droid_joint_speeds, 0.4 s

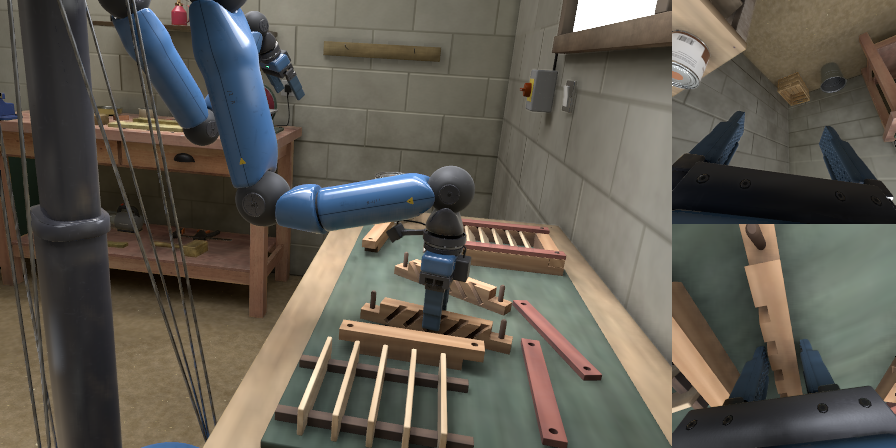R joints 54 8 98 0 -106 8, 319 -539 976, 0 0 -100, 88 47 0, 40. L joints 11 27 125 0 -113 -11, 591 312 1287, 62 12 -78, -4 99 12, 94. Torso joints 838. Base. Camera -356 -1059 1388, 62 73 -30, 77 -63 6

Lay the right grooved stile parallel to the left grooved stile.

[0.00, 0.00, -0.02, 0.00, 0.01, 0.00, 1.00, 0.00, 0.00, 0.00, 0.00, 0.00, 0.00, 0.00, 0.000, 0.000, 0.000, 0.000]
